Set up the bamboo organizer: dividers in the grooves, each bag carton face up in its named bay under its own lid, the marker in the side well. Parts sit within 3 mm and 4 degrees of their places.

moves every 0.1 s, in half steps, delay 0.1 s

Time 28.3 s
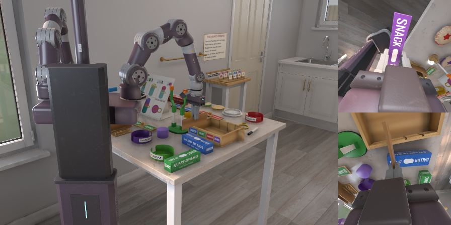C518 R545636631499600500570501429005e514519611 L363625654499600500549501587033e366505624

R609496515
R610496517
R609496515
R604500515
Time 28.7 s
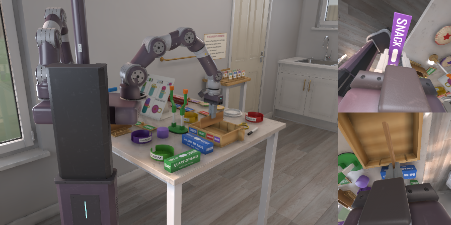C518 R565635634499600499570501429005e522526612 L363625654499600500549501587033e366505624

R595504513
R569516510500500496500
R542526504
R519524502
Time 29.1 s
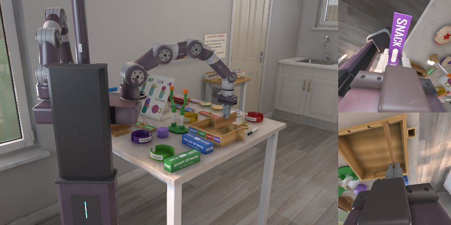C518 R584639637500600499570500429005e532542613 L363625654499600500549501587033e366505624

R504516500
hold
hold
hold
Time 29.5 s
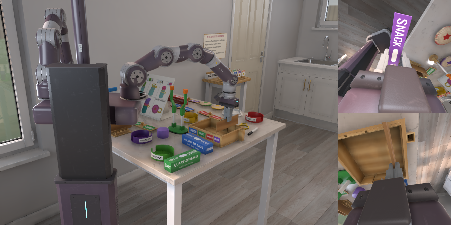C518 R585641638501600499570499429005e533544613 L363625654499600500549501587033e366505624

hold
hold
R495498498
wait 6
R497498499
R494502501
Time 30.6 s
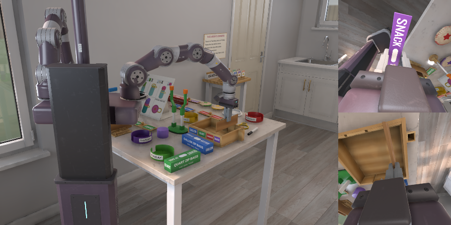C518 R584641638501600499570499429005e533544613 L363625654499600500549501587033e366505624

R492504502
R492506502
R494506501
R496508500
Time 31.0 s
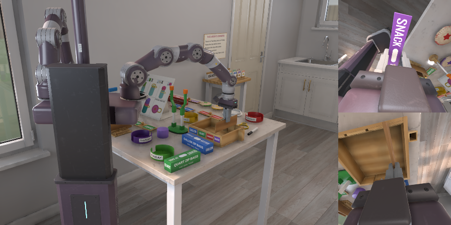C518 R583643638500600499570499429005e533544613 L363625654499600500549501587033e366505624

R497508499
R499506498
hold
hold
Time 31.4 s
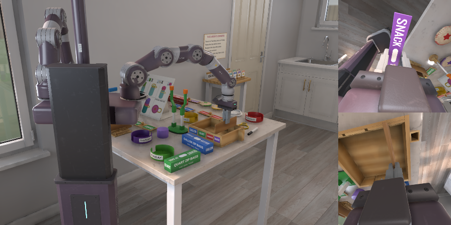C518 R583645639500600499570499429005e533546614 L363625654499600500549501587033e366505624

R496498497
hold
R497502499
R499510498
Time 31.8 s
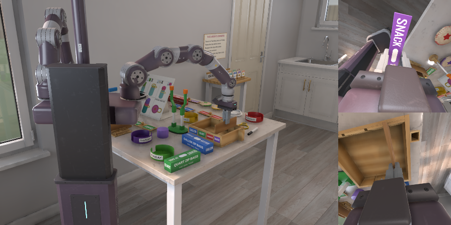C518 R583646639501600499570499429005e533546614 L363625654499600500549501587033e366505624

R499524498
R498538496
R499544498
R499538498
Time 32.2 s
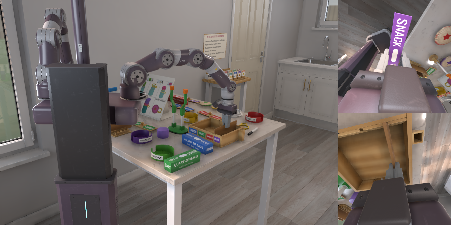C518 R583652638500600499570499429005e534550614 L363625654499600500549501587033e366505624

R497528499
R496516497
R496508497
R499500498
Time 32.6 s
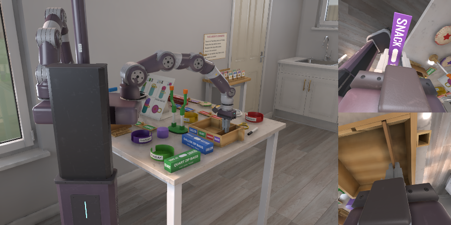C518 R583658638500600499570499429005e535556615 L363625654499600500549501587033e366505624

hold
hold
R499498498502500499517
hold
hold
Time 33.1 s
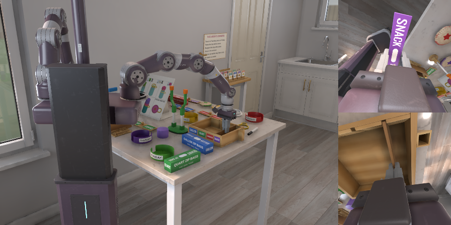C518 R583658638500600499570500429022e535557615 L363625654499600500549501587033e366505624

hold
R497492499500500500500
R497480499
R486464498500500500504
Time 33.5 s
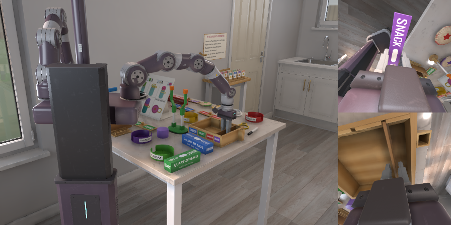C518 R583658639500600499570500429022e535555615 L363625654499600500549501587033e366505624

R456450496
R429444494
R412446493
R404448493
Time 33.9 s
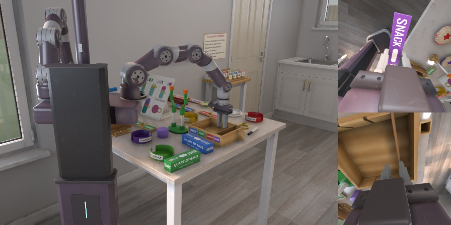C518 R573648638501600500570499429026e528538615 L363625654499600500549501587033e366505624

R402450493
R402452493
R400454494
R397460498
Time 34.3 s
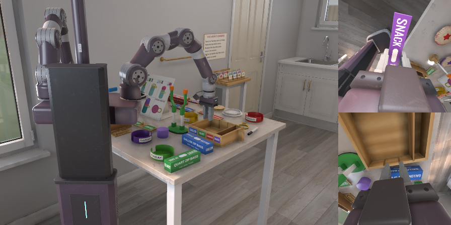C518 R555638637501600500570499429026e519525614 L363625654499600500549501587033e367505624

R394466501
R393478504
R392490511
R392500516
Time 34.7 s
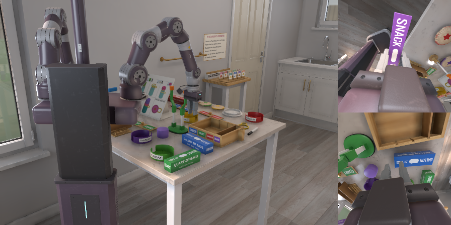C518 R530631638501600499570499429026e502512615 L363625654499600500549501587033e367505624

R393510522
R394516524
R394518524
R392518525
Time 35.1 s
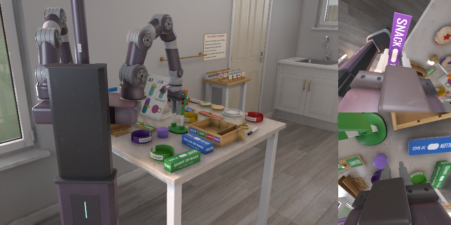C518 R511633642501600499570498429026e494511620 L363625654499600500549501587033e367505624

R392518525504500503500
R395518525
R394520524
R394520524
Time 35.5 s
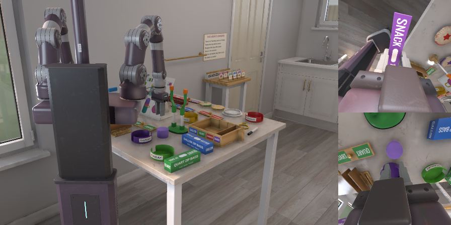C518 R488637647501600500570499429026e481513627 L363625654499600500549501587033e367505624

R395518525
R394518524
R394518524
R392518525
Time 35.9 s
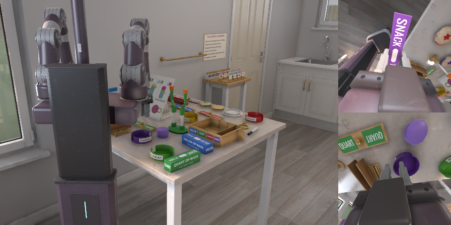C518 R464642653502600500570499429026e461518634 L363625654499600500549501587033e367505624

R394518524
R396518523
R398518524
R410516520
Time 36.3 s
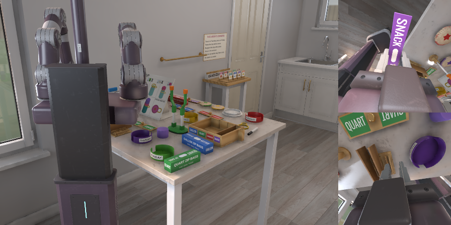C518 R444645658502600500570499429026e450522636 L363625654499600500549501587033e367505624

R427512515500500504500
R449508509
R468504506
R484502503
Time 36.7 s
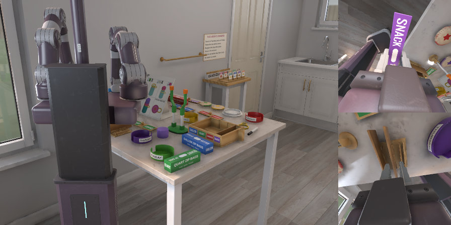C518 R427648662501600500570499429026e439527637 L363625654500600500549501587033e367505624

hold
hold
hold
hold
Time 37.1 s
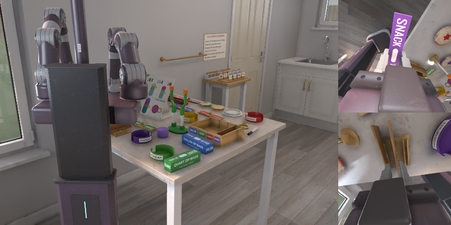C518 R426649662500600500570500429026e438527637 L363625654500600500549501587033e367505624

hold
R504500498
hold
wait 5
R505510496
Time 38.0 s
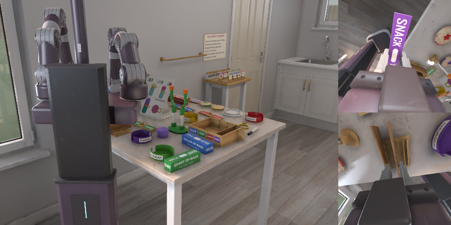C518 R426649662500600500570500429026e439527637 L363625654500600500549501587033e366505624

R509524496
R509536496
R505538497
R503530496
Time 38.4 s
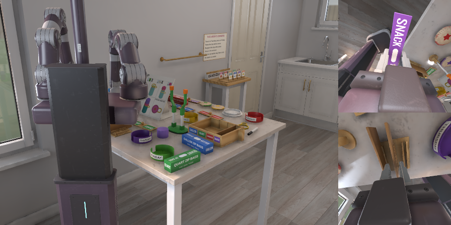C518 R428654662500600500570500429026e439531639 L363625654500600500549501587033e367505624

R501516497502498499500
hold
hold
hold
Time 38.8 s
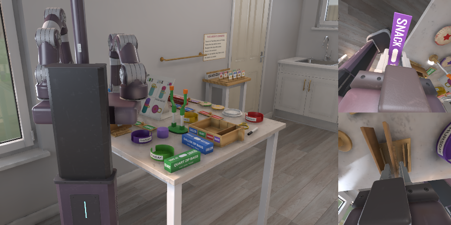C518 R428658662500600500571500429026e438535641 L363625654500600500549501587033e366505624

R502498499500500500474
hold
hold
hold
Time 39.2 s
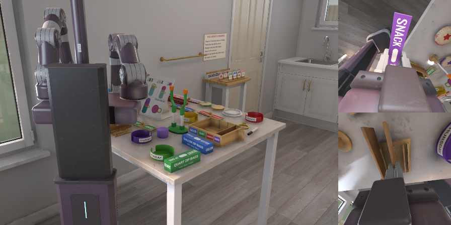C518 R428658662501600500571500429005e438535641 L363625654500600500549501587033e366505624

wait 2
R501484497
R501466497
R505436496
R514416493
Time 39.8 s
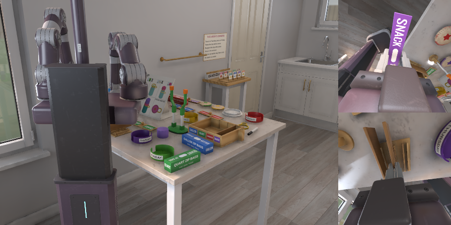C518 R428655662500600500571500429005e438532639 L363625654500600500549501587033e366505624

R543422484
R575440476
R596466468
R604486466
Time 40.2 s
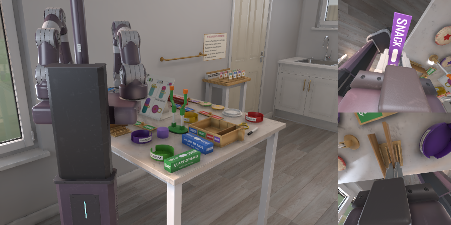C518 R439639658500600501571501430005e450516632 L363625653500600500549501587033e366505624

R607496465
R606496463
R606496463
R606498463
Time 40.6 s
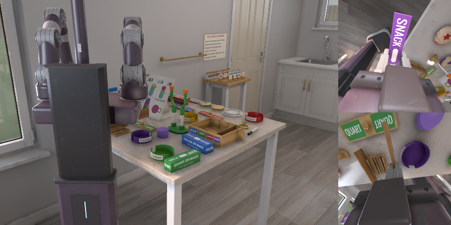C518 R461637651499600500571501430005e465513629 L363625654500600500549501587033e366505624

R606498463
R608496462
R608496462
R608498462498502496500
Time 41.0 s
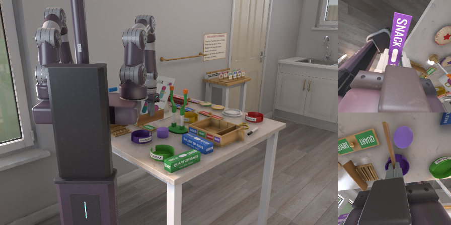C518 R484637644499600501571501430005e481512625 L363625654500600500549501587033e366505624

R606498463
R608496462
R606496463
R609496464
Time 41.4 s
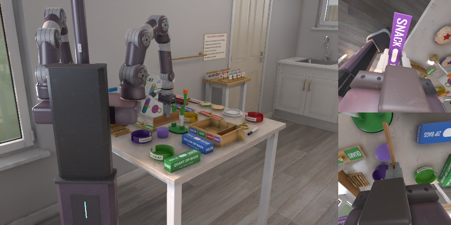C518 R503637638499600500570501429005e492513620 L363625654500600500549501587033e366505624

R608496471
R610496481
R608496495
R608496509
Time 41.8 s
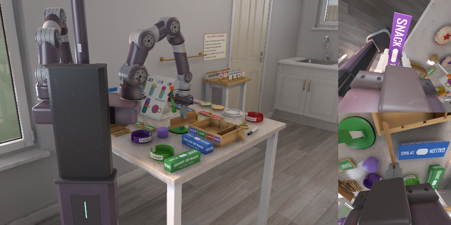C518 R526636633499600500570501429005e505515614 L363625654499600500549501587033e366505624

R605496521
R603496531
R603496535
R603496535
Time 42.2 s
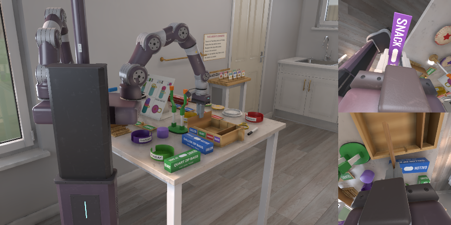C518 R552636639499600500570500429005e518525615 L363625654499600500549501587033e366505624

R599498535
R590504531
R566516522
R537526513
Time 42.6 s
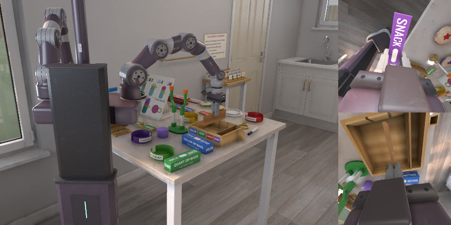C518 R570636646499600499570500429005e525534617 L363625654499600500549501587033e366505624

R516522506
R504514500
R499506498
hold
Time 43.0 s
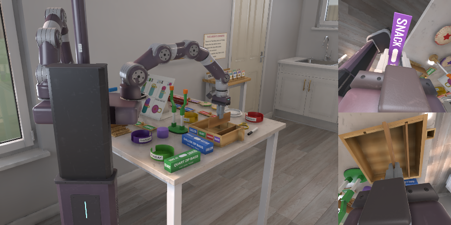C518 R575641648500600500570500429005e528542619 L363625654499600500549501587033e366505624

hold
hold
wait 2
R495496498
hold
